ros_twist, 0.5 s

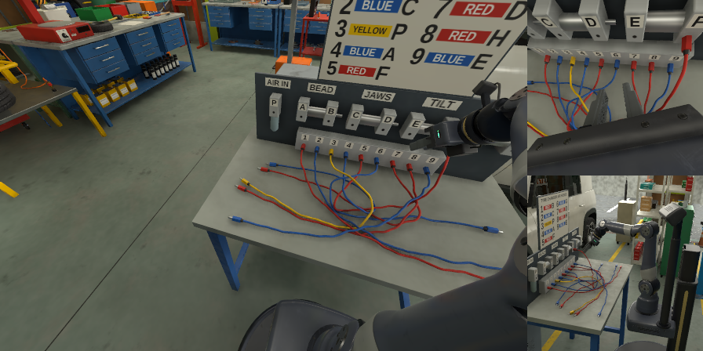R 534 -99 209, 57 22 -79, 37 -93 1, 27. Base. Camera 17 177 531, 66 20 -73, 29 -96 0

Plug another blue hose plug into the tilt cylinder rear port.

twist: {linear: {x: -0.119, y: 0.212, z: -0.045}, angular: {x: -0.01, y: 0.02, z: 0.65}}
gripper: {position: 0.027}
cmd_vel: {linear: {x: 0.000, y: 0.000}, angular: {z: 0.000}}
